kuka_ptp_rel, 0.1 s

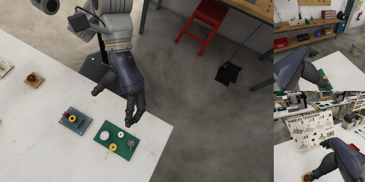R joints -4 7 21 143 1 -103 50, 395 -252 280, 44 40 -80, 59 -80 -7, 96, tips 15 -12 123, 21 106 124, 4 106 125, -13 107 122, -28 104 102. L joints -43 45 53 127 -43 -90 36, 488 283 342, 58 -19 -79, -36 -93 -4, 96, tips 15 12 123, 21 -106 124, 4 -106 125, -13 -107 122, -28 -104 102. Torso joints 657. Base. Camera 576 340 724, -36 -3 -93, -32 94 9

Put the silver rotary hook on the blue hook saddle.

R: PTP_REL {A1 -0.06, A2 0.01, A3 -0.06, A4 0.02, A5 -0.09, A6 -0.02, A7 0.05}
L: PTP_REL {A1 0.05, A2 0.00, A3 0.04, A4 -0.01, A5 0.06, A6 0.00, A7 -0.04}
SET_base({forward 0.2, left 0.1, turn_left -0.08})
